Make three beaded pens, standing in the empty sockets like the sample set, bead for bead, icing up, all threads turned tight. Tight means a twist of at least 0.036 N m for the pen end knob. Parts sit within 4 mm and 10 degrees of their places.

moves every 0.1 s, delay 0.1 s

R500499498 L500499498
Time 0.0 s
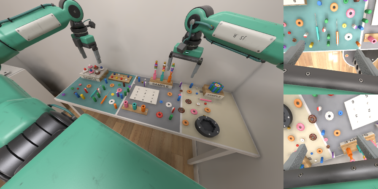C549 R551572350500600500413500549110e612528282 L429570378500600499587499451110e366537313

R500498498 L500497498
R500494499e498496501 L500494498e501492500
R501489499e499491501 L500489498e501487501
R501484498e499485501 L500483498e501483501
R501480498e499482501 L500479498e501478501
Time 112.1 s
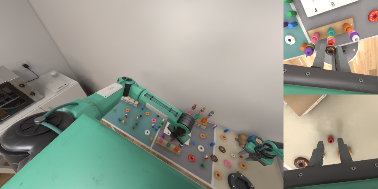C549 R675692277500600500554500416030e656575210 L550658296500600500555500416022e475596350

L499499499
hold
hold
R499503500 L499505500
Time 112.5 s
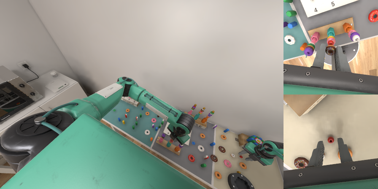C549 R675692277500600500554500416030e656575210 L550658295500600500555500416022e475596350

R499508500501499499500 L499510499501501499500
R499510500 L499512499
R499508499500500500500 L499510499
R499505499 L498507499
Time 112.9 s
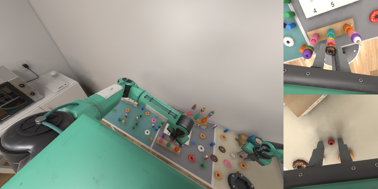C549 R675695277500600500555500416030e655578211 L550662295501600501554500416022e475598349

R499503499500500500479 L498505499500500500512
hold
hold
hold
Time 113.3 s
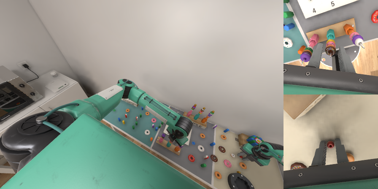C549 R675697277500600500555500416015e655578211 L550664295500600501554500416034e475599349

R498497500 L499497500
R498488500500500500493 L499489500
R496477500 L497480501
R486463502 L488469506e491482511
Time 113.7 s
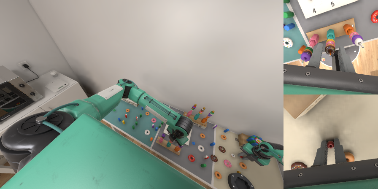C549 R675695277500600500555500416015e655577211 L550662295500600501554500416034e475598349

R473455504 L476464513e478477516
R458453507 L462468524e459477519
R448458508e503480494 L450480531e443481517
R441464510 L444490535e434484512
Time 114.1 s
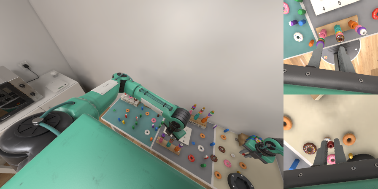C549 R665679279500600501555501416015e657568205 L542649301501600501554500416034e465590355

R439469511 L444496536e430484507
R436474510 L445502536e427485501
R436476510 L445505535500500500503e427486494
R435479511 L445507534e429486488
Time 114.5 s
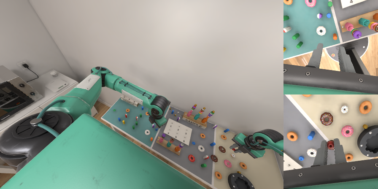C549 R641666283500600501555500416015e658563205 L520647316501600500554500416034e437583358

R434481511 L445509535e431486483
R433483512 L445512536e436484479
R433485511 L445514535
R433486511 L446515535
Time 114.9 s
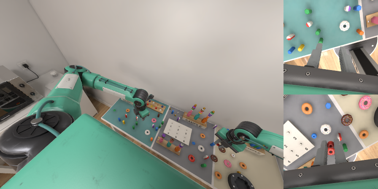C549 R614658288500600500555500416015e657562217 L497651330501600500554499416037e408578351

R432488511 L447516534
R432489512e482504556 L447518534
R434490511 L448520533
R434491511 L449522533
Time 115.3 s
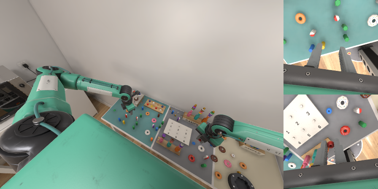C549 R583652294500600500555500416015e650564243 L473659346501600500554499416037e383571336

R433493511e466511558 L450524533
R434496510e461510557 L452526531
R436497510e460510552 L453529530500500501500
R444500509e460512544 L456533529
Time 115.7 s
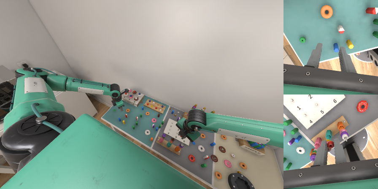C549 R559650298500600500555500416015e639567261 L455669358501600500554499416037e377569330

R454503507e466513533 L461536525
R469506504e475510522 L470536519501500500500
R482506501e485508512 L480533513
R493504500 L490525506
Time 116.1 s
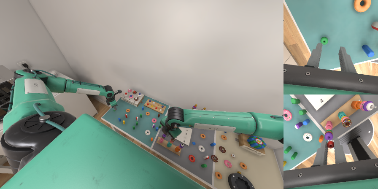C549 R540651301500600500555500416015e625572275 L438684369501600500554499416037e377570329

L496517502
L499508500
hold
hold
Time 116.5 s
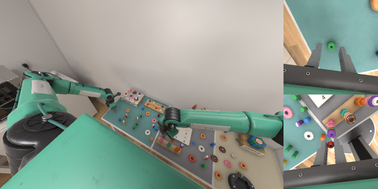C549 R537653302500600500555500416015e623573276 L435692371501600500554500416037e379574331

hold
hold
L501498499
R502500498 L503498498
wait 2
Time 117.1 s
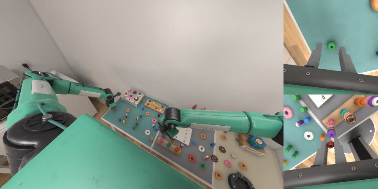C549 R538653302500600500555500416015e623573276 L435692371501600500554500416037e379574331

hold
R501500498
R503502499
R504503500
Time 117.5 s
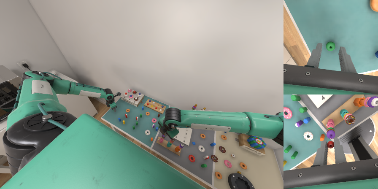C549 R538653302500600500555500416015e624573276 L436692371501600500554500416037e379574331

R505503500
R503504499
R501505499
R500505499
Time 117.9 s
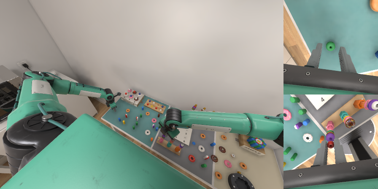C549 R539655302500600500555500416015e624574275 L435692371501600500554500416037e379574331

R501505499
R501504499
hold
R500500498
